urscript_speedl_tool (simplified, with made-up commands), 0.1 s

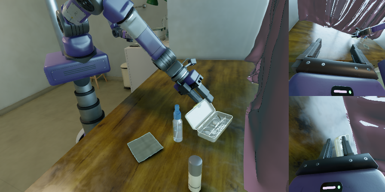R 195 332 561, 64 74 -20, 55 -63 -55, 33. L -45 161 1173, 73 16 -66, -64 -18 -75, 94. Camera 1164, -5 45 89, 99 11 0

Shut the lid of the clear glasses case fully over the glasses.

right: speedl(in_tool([0.000, 0.000, 0.000, 0.00, 0.00, 0.00]), a=5)
right: rq_move(220)
left: speedl(in_tool([0.000, 0.000, 0.000, 0.00, 0.00, 0.00]), a=5)
left: rq_move(0)
